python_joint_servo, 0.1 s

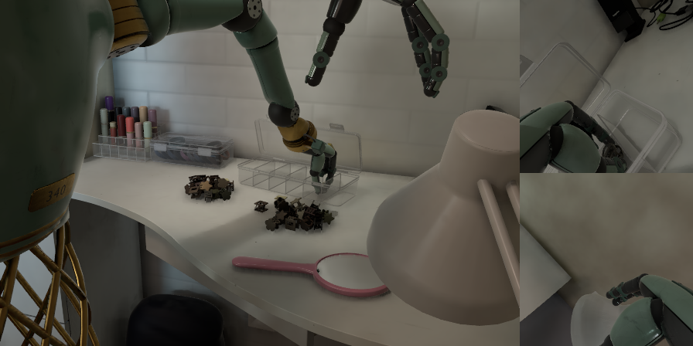R joints 142 -11 63 78 113 65 -100, 409 82 1060, 0 0 -100, 100 0 0, 81, tips 13 -10 103, 18 89 104, 3 90 105. L joints 114 66 -22 72 -3 15 2, 263 608 770, 4 8 -100, -40 -91 -9, 7, tips 13 -25 105, 13 -54 105, 5 -37 62. Torso joints 663. Camera 466 -376 1121, -31 90 -31, 94 33 1
right.servo_j([2.479, -0.184, 1.095, 1.355, 1.969, 1.137, -1.752])
right.gripper.move(0.081)
right.move_thumb(0.013, -0.010, 0.103)
right.move_index(0.018, 0.089, 0.104)
right.move_middle(0.003, 0.090, 0.105)
left.servo_j([1.997, 1.147, -0.390, 1.264, -0.060, 0.264, 0.037])
left.gripper.move(0.007)
left.move_thumb(0.013, -0.025, 0.105)
left.move_index(0.013, -0.054, 0.105)
left.move_middle(0.005, -0.037, 0.062)
torso.move(0.663)

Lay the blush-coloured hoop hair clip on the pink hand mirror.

left.gripper.move(0.000)
left.move_thumb(0.013, -0.031, 0.103)
left.move_index(0.013, -0.049, 0.104)
left.move_middle(0.005, -0.037, 0.060)
